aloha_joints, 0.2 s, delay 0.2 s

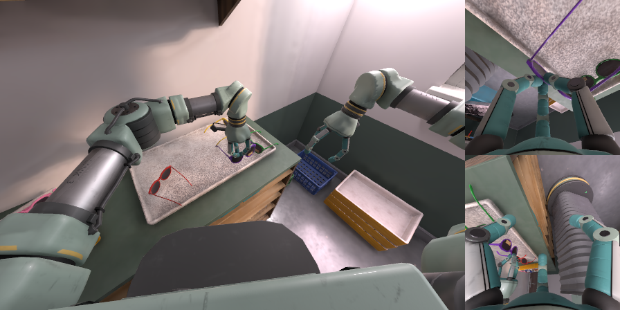R joints 92 66 -90 93 -103 106 7, 460 -364 176, -10 33 -94, -97 20 17, 95, tips 0 -56 147, 48 28 147, -48 28 146. L joints 87 0 -91 70 -122 105 48, 520 -77 122, -5 -4 -100, 98 18 -6, 1, tips 0 11 147, 4 -6 143, -7 -3 146. Torso joints 425. Base. Camera 104 -13 597, 65 -6 -76, -10 -99 0
[1.520, 0.004, -1.587, 1.230, -2.127, 1.828, 0.829, 0.01, 0.000, 0.011, 0.147, 0.004, -0.006, 0.143, -0.007, -0.003, 0.146, 1.600, 1.152, -1.574, 1.625, -1.797, 1.846, 0.114, 0.67, 0.000, -0.056, 0.147, 0.048, 0.028, 0.147, -0.048, 0.028, 0.146, 0.425, 0.000, 0.000, 0.000]

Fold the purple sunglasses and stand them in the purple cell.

[1.440, -0.010, -1.608, 1.193, -2.163, 1.752, 0.852, 0.00, 0.001, -0.002, 0.140, -0.002, 0.005, 0.137, 0.000, 0.005, 0.141, 1.603, 1.155, -1.579, 1.617, -1.802, 1.851, 0.101, 0.67, 0.000, -0.056, 0.147, 0.048, 0.028, 0.147, -0.049, 0.029, 0.147, 0.425, 0.000, 0.000, -0.001]
